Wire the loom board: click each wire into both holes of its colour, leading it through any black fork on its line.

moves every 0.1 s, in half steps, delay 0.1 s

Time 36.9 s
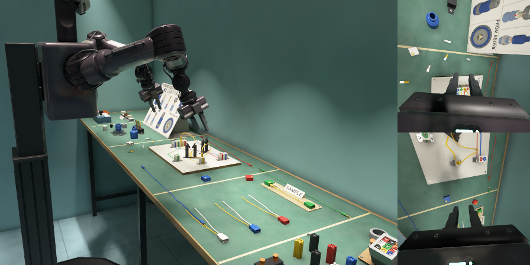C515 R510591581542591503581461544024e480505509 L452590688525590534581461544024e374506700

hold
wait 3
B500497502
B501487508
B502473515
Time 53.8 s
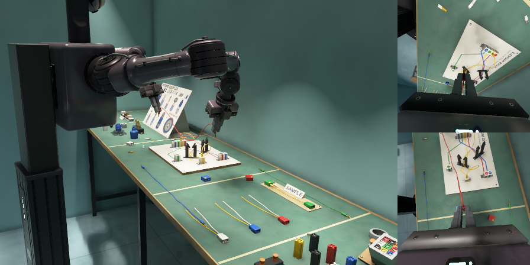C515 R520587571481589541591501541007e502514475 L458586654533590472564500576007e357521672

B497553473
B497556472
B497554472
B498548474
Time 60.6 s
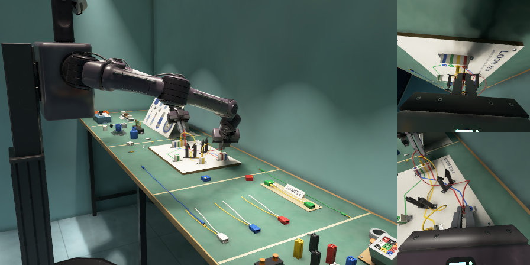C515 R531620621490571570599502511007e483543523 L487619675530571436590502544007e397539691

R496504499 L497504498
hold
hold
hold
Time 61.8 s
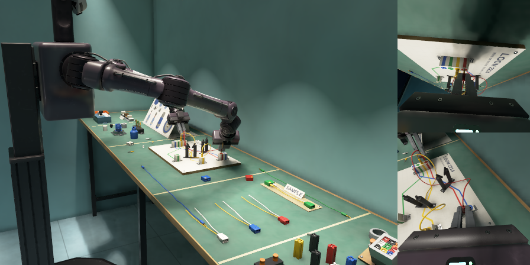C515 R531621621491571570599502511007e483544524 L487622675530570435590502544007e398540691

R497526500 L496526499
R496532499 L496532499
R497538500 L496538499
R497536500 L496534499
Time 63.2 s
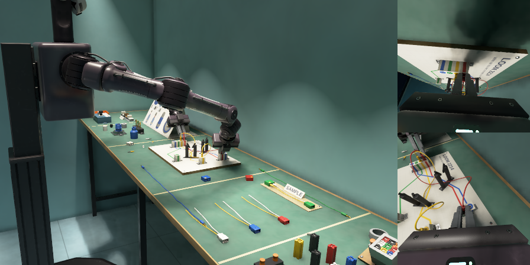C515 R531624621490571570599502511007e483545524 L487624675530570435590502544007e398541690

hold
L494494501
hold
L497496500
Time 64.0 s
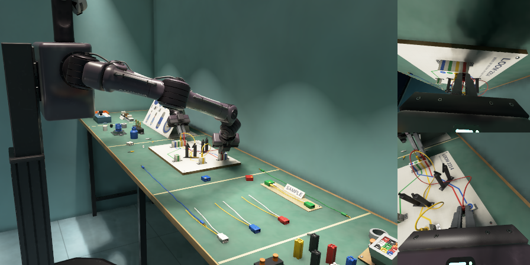C515 R531624621491571570599502511007e483545524 L487624675529570435590503544007e399541689

hold
L494500498
R495502494
R497502488 L491498506
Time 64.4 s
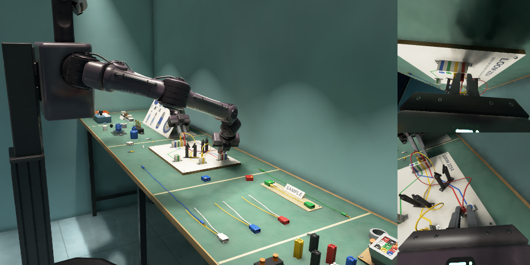C515 R531623621490570570599503511014e483545524 L487624676530570435590502544014e399541689

R499498484 L489498512
R499488484 L486490517
R497476483498500499500 L486476517503500500500
R495454469495498497500 L479454519507498500500
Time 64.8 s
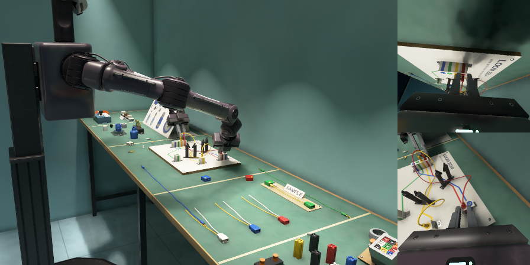C515 R531621618490571570599502511014e482544521 L485622679530571436590502544014e397539691

R490434456491498491500 L468432524512496501500
R479418443485496487500e494442447 L455414525520496502500e442436537
R467412440478494482510e490434446 L446408520528494503510e430428533
R460424439470494476500 L440424516536492504500e426438528
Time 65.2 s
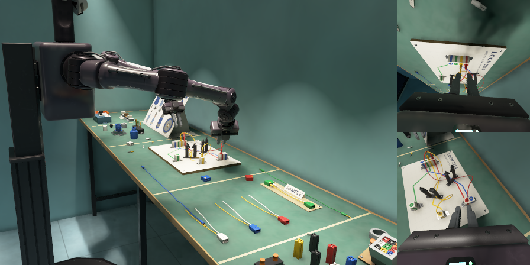C515 R528605606496579562599494514014e481532507 L477605684531580449588496548014e382526700

R457446443465492473500 L437446512544492504500
R460466446462492470500 L441464507548490505500
R460480449459492468500 L443478504551490507500
R457484450458490465500 L442484503553488508500
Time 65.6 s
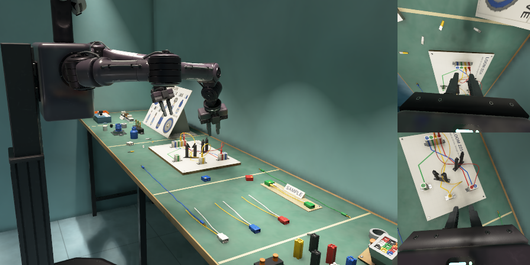C515 R518596594513592538594477523024e478523501 L464596687531594483584481550024e368517703

R456482449457490464500 L442482503554488507500
R456480449457490467500e505456528 L442480503553488506500
R459480454460492469500e505446538 L444480502548490505500e521460488
R471484465470494476500e503450537 L459484503536492504500e526456484
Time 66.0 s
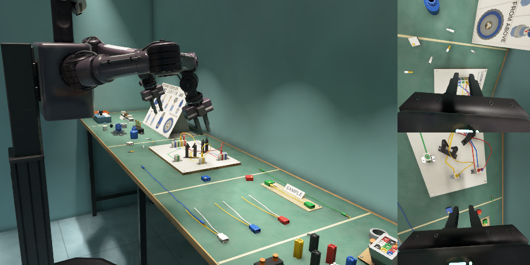C515 R510592585533594514586465538024e478517503 L453592687527594519581467548024e367513702

R482490477480496483500e501460530 L473488503525496503500e524462483
R491496489e500478520 L487494501513498502500e518478488
R495500497497500498500
R498500499
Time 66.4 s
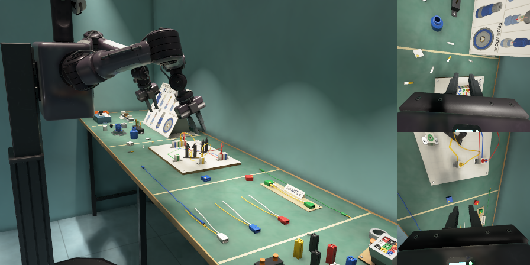C515 R507590580542591503581461544024e478508508 L448590688525590535580460545024e370505699

hold
L497498498
hold
B501497500
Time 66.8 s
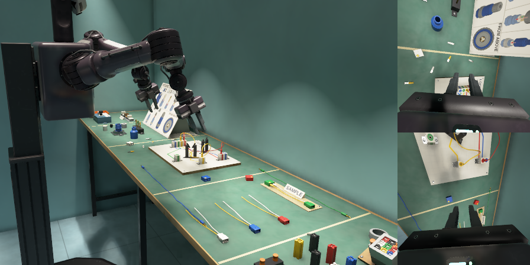C515 R507590581542591503581461544024e478508508 L448590688525590535580461545024e370505699

B503487500
B506474500
B509462500
B512452500
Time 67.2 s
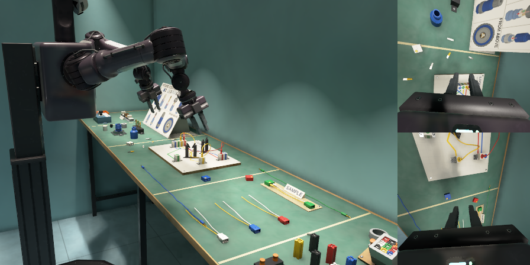C515 R513590574543590503581461544024e485508500 L454590681525590534580461545024e378505691

B513446500
B513444500
B512446500
B511452500
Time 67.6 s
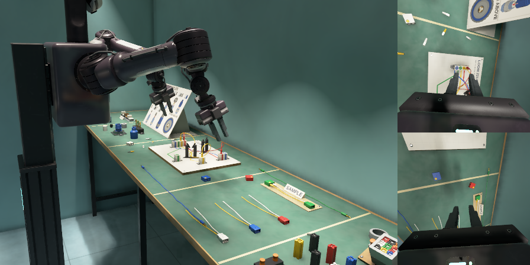C515 R531591554542591503581461544024e501508482 L472590661525590535580461545024e394505673

R493496503 B510460500
L495500504 B507471500
B504484500
B502494500
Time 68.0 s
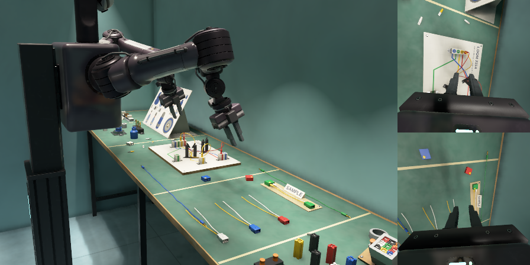C515 R541591543542591503581461544024e511508472 L482590650525590535580461545024e403505663

B503493500
B505484500
B509474500
B513464499
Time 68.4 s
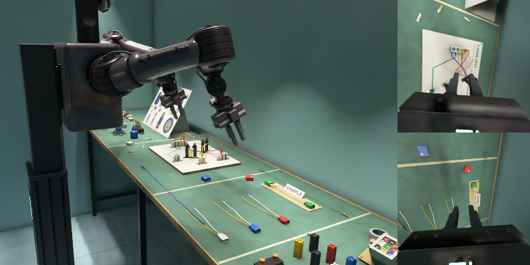C515 R544590541543590503580461545024e516508467 L485591648525590534580460545024e409505658

B516456499
B518449500
B519445501
B521441501
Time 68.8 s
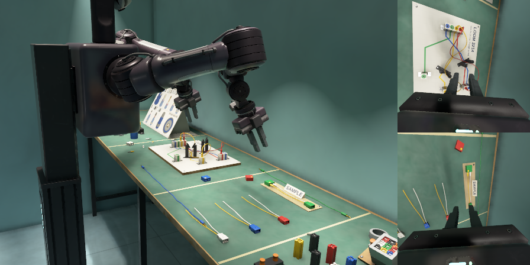C515 R563591524542591503581461544024e533508452 L503590631525590535580461545024e426505643

B522439500
B522438499
B522438499
B521439500
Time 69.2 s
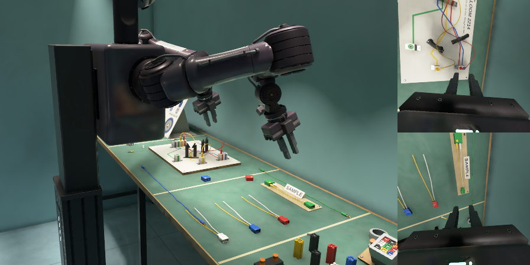C515 R585591505542591503581461544024e555508432 L525590612525590535580461545024e448505623

B520443500
B519448500
B517453500
B514460500
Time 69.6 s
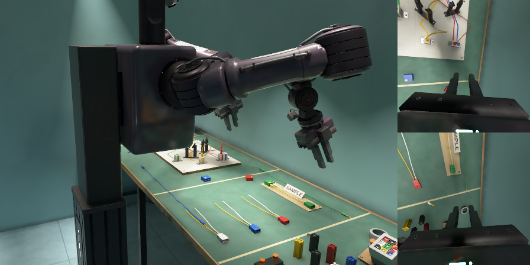C515 R602591489542591503581461544024e570508419 L543590596525590535580461544024e463505610

B511468500
B508477500
B505486500
hold
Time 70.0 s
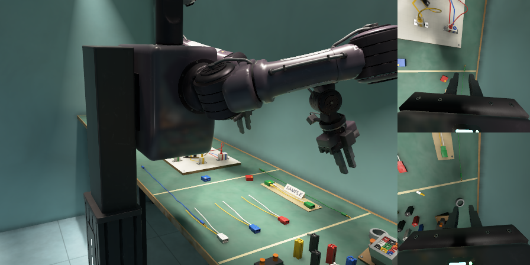C515 R613591480542591503581461544024e583508408 L553590587525590535580461544024e475505599

hold
hold
hold
hold
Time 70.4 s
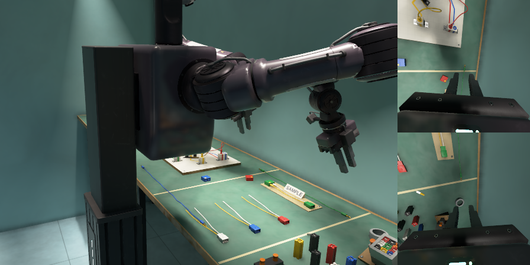C515 R612590481542591503581461544024e583508408 L552590588525590535580461545024e475505599

hold
hold
hold
hold
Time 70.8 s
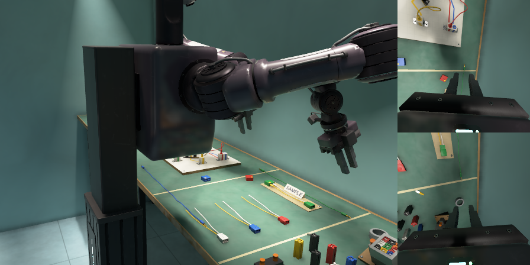C515 R612591480542591503581461544024e583508408 L553590587525590535580461545024e476505599

R500512507493500500494e507488535 L504506501502500501492
R507530515483498500500e513480575 L513514502504500505500
R517554527468498500500e519492629 L527528507506502512500
R523574541454498499500 L539538511508502516500
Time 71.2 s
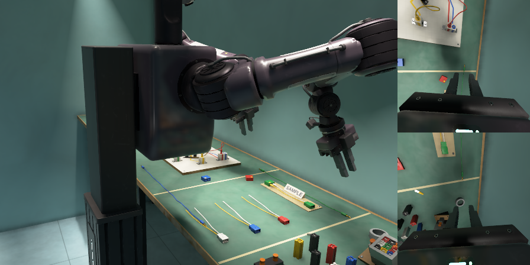C515 R614597483542590491580468550024e585506423 L556594588521590537582463543017e483505597

R524584546450496498500 L543544511510500517500
R521582547450496498500 L542544510511502515500
R517572539455496497500e458570666 L535536506511502515500
R511564533460496498500e436570651 L531528505510502514500
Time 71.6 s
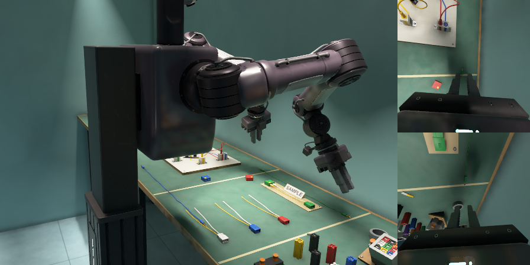C515 R619614493542582462579487559018e585515453 L565603591511590543587470540016e496508592

R512552528467498498500e428576628 L525524503507500510500
R510540524477498498500e434574593 L519518501505500506500e527514483
R507524515487498498500e452558554 L513510499e526510481
R502510504 L506502499503500502500e516504487
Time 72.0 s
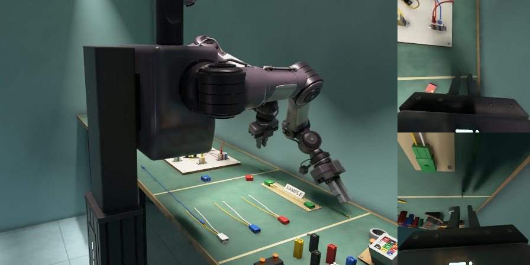C515 R622625499544571445578500562018e569532483 L571608592505588547589475538016e508511584

hold
R499500494
hold
hold
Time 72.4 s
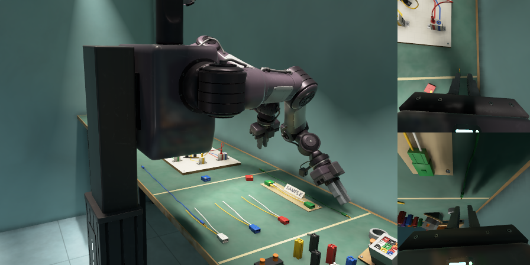C515 R622626499544571445578500562018e568533483 L571608592504588548589475538016e509512584

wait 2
L500498497
R497498493 L501498496
hold
L500498497
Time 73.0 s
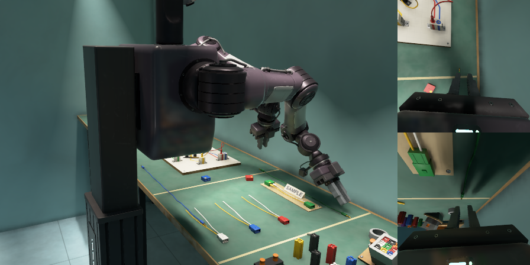C515 R622626499544571445578500562018e568533483 L571608592504588548589475538016e509512583

hold
hold
R498512496
R498526496500498500500
R497534498
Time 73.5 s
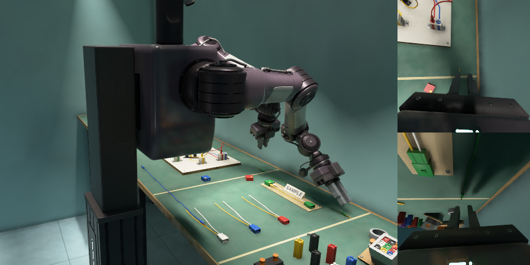C515 R622628499544571445578500562018e568535483 L571608592504588548589475538016e509512583

R498532499
R500526497
R498516496
R496508495
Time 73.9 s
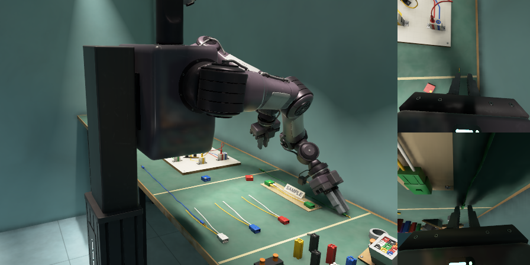C515 R622635499544571445578500563018e566541484 L571608592504588548589475538016e509512583

R498504496500500500500
hold
R498504496500500500482
hold
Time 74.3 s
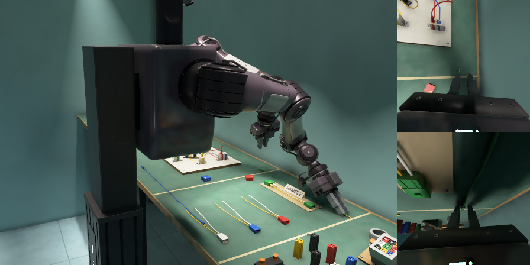C515 R622635499545570444578500563018e565542485 L571608592504588548589475538016e510512583

hold
hold
hold
hold
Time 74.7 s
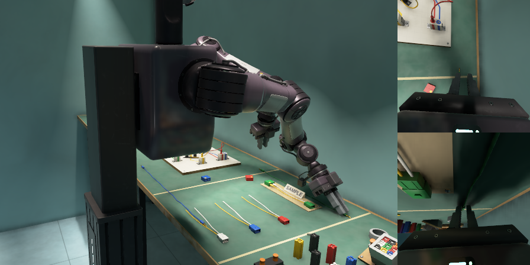C515 R622635499545570444578500563007e565543485 L571608592504588548589475538016e510512583

hold
hold
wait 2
R498498496505500503500 L500502497
R497490498508502506500 L501506498
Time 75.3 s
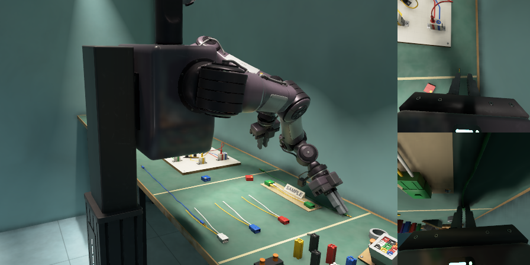C515 R622635499545570444578500563007e566541484 L571608592504588548589475538016e510512583

R496480499516506509500 L503516500504502505500
R492472504525508513500 L503526500508502513500
R491476509536512518500 L504538501515502523500
R490482510541514522500 L507544505521502532500
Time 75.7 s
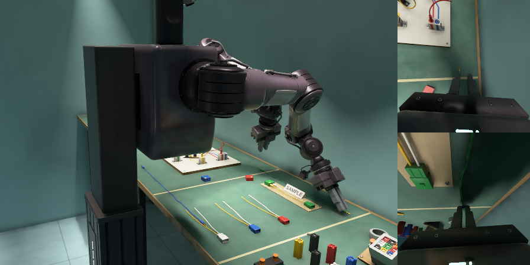C515 R621631501537581454581497559007e576529474 L572613592498586552591480536016e517517577

R490486510543514523500 L508544503523502533500
R489486512539512521500 L506540502521504532500e563576398
R490488510528508515500 L502530501515502523500e544562411
R493492507517504510500 L502518501509502511500e522542442
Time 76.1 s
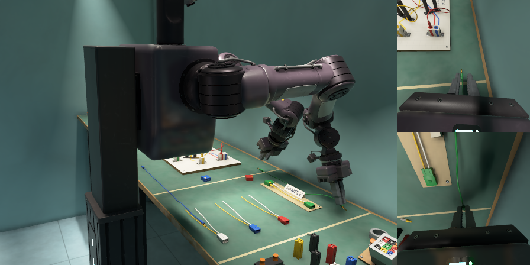C515 R619628503519596478587494550007e584523457 L574623593479573565595498532016e530531557

L498510503e512524469
R497498500502502501500 L496506502e508516486
L496500502500500500500e504510491
Le503512495
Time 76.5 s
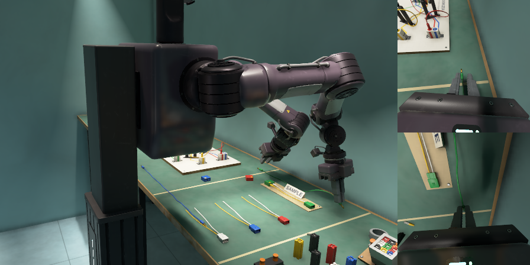C515 R619627504516597483588494548007e585523455 L574626594477571566595500532016e531533554

hold
R497498498
hold
hold
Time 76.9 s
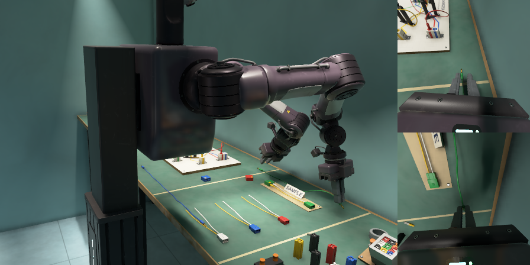C515 R619627504516597483588494548007e585523455 L575625594477571567595500532016e531533554

R497498500
R496498502 L494500501
hold
hold
hold
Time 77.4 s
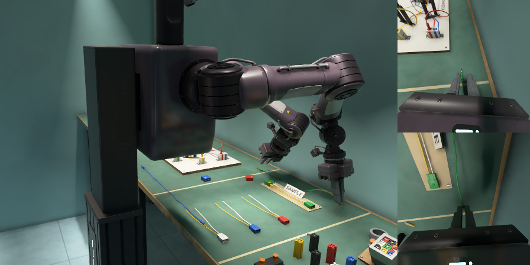C515 R619627504516597483588494548007e585523455 L574626594477571567595500532016e531533554

L491504506
L485514514
L487520515
L489524512
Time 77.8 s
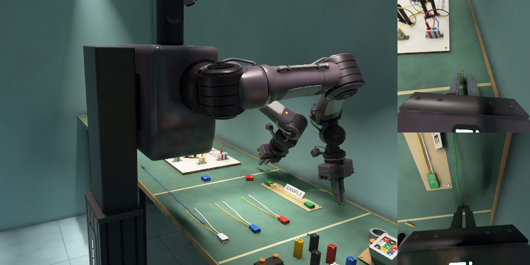C515 R619627504516597483588494548007e585523455 L573628596477571567595500532016e530535556

L492524504
L494522501503500500500
L497518500
L496514499500500500500
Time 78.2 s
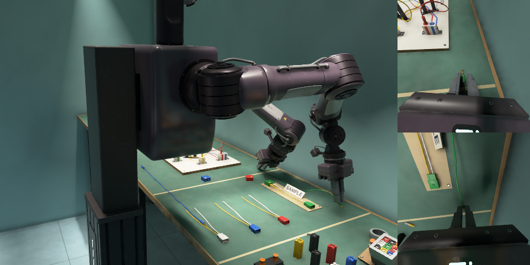C515 R619627504516597483588494548007e585523455 L572634597477570567595500532016e530540554

L497506498
hold
hold
L498500499500500500484
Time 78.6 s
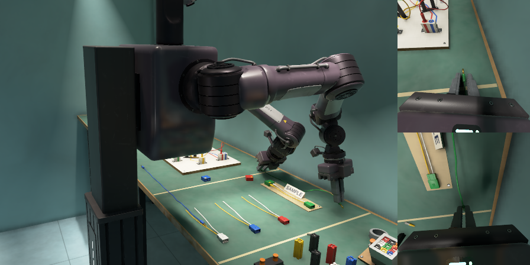C515 R619627504516597483588494548007e585523455 L572635597477570567595500532016e530541554

hold
hold
L496500499498500499500
hold
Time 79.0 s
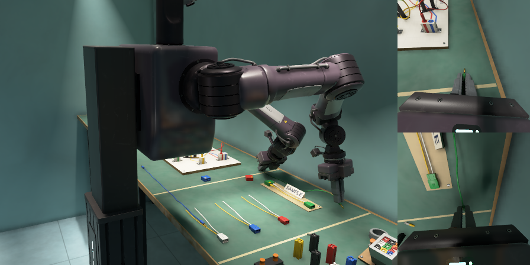C515 R619627504516597483588494548007e585523455 L573635597477570567595500532007e530541554

hold
hold
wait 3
R498496499 L494494498
R498492499 L494484498498500499500
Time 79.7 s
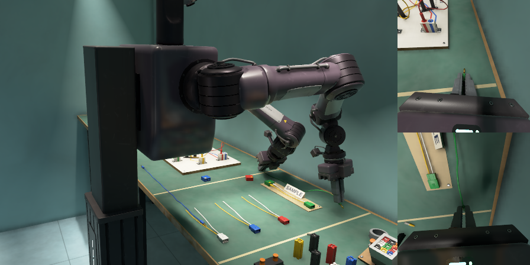C515 R619627504516597483588494548007e585523455 L572635597477571567595500532007e530540554

R497484498 L496462499495498497500
R493474495 L492440497489496495500
R489452492 L486416492481492489500
R485428490 L482400487472490485500e454392571
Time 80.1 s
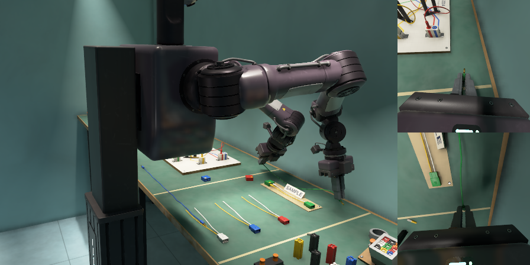C515 R618621504516597483588494548007e586519453 L571622596479577560594498535007e526526564

R480408486 L481392479465488480500e438384566
R480398483e490436476 L480394473462488478500e424394561
R480404480503502502500e487432471 L478404472457486477500e414416559
R478416482508502506500e486438461 L478418469456486476500e407444561
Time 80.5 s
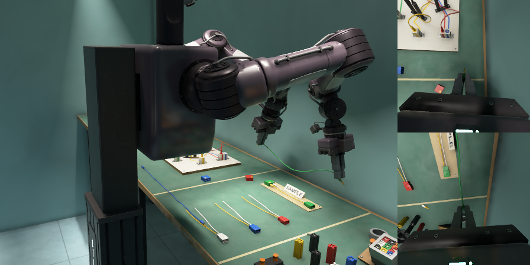C515 R614600500516598485588493547007e584505445 L567600591489593535589494544007e509502579

R475438480517506510500e491454440 L476440465456486476500
R470458476525508513500e498478417 L475460460454486475500
R469470475530510516500 L474472454454484475500
R467476477533510519500 L473476451454484475500
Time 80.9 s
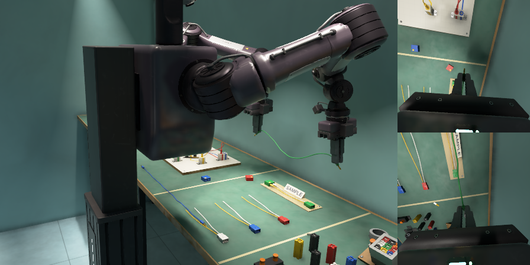C515 R609591496508600498590494542007e583498432 L563590584504600505584494554007e492499590

R466478478533510519500 L474478454457486474500
R468482482534512517500 L477480457462488478500
R470488491536512518500 L483486456468490482500
R471496496533510519500 L488494455475494487500
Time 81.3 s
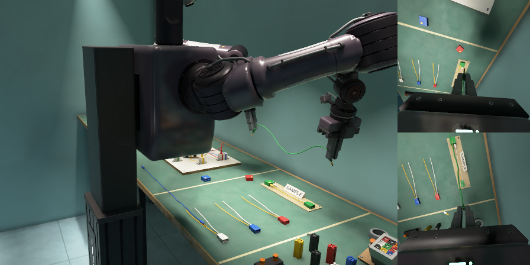C515 R601586492494596528595497532007e580506403 L557586573524594474576498565007e467509601

R477498501527508514500 L494498464484496491500
R484500501519506508500 L497498476492498494500
R492500501509504504500
R497498500503500502500 L497500498498500499500
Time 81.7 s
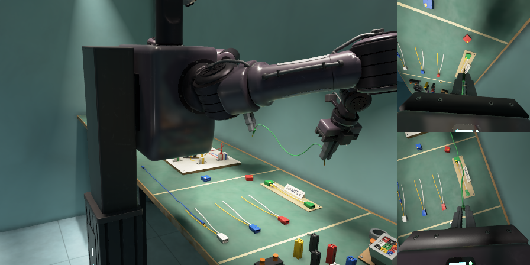C515 R598586493489590542596500527007e578512395 L557585567529590467575500566007e463512603

hold
hold
hold
hold
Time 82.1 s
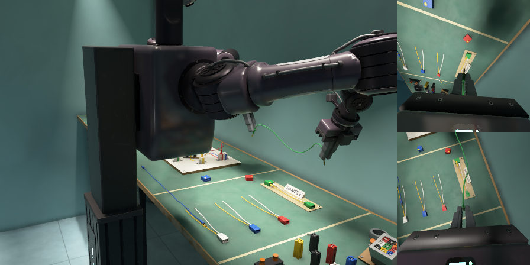C515 R598586493488590542596500528007e578512394 L557585567529590467575500566007e462513603

L498500499
L501500498
hold
hold
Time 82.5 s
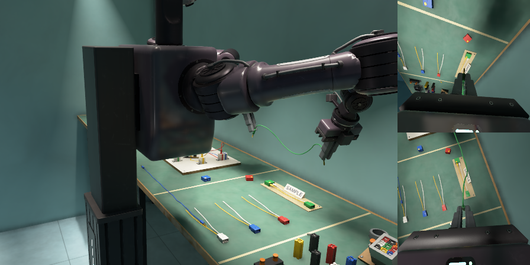C515 R598586493488590542596500528007e578512394 L557586567529590467575500566007e463513603

hold
B499502500
B497507500
B495515500
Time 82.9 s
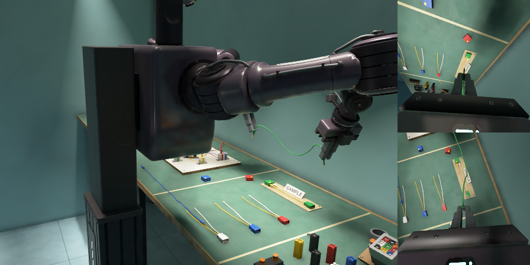C515 R597586493488590542596500528007e577512395 L557586567529590467575500566007e462513603

B492524500
B489531500
B487538500
B485544501
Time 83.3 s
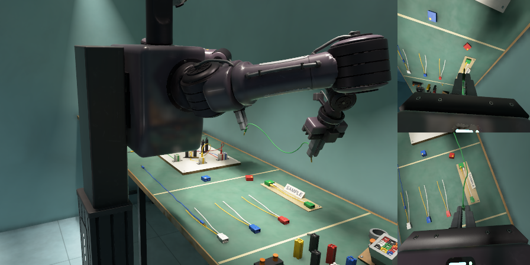C515 R587586503488590542596500528007e566512404 L546586577529590467575500566007e451513613

B482550501
B481554500
B480558500
B478561500
